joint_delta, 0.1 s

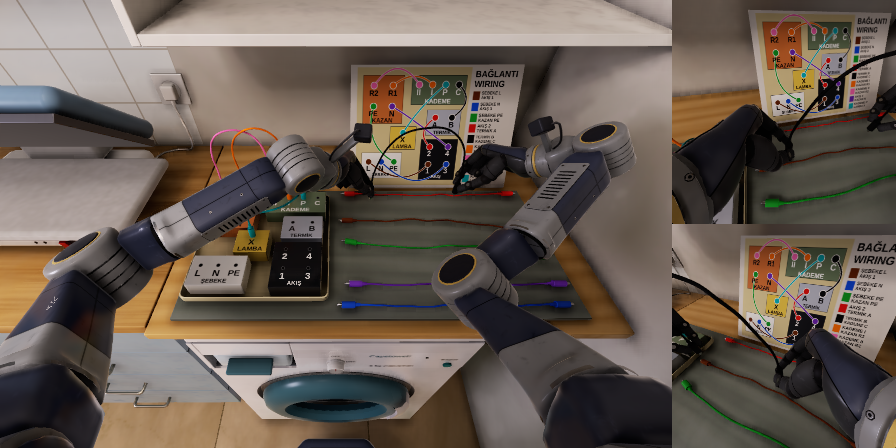R joints 2 61 47 67 10 -105 -23, 615 -270 1024, -5 61 -79, 100 8 0, 2, tips 15 35 124, 16 57 125, 6 46 62, -10 43 56, -22 42 50. L joints 19 70 -73 84 44 -57 82, 598 -69 1025, 5 -61 -79, -100 -9 0, 0, tips 15 -36 125, 16 -59 127, 7 -45 62, -10 -43 56, -22 -42 51. Torso joints 595. Base. Head 0 48. Camera 114 -1 1454, 67 0 -75, 0 -100 0

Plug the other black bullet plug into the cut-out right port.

R500500500500500500500498t501509497i502491497m500500500r500499500l500500500 L500500500500500500500501t502485495i502516495m500501501r500501500l500500500 B500500500
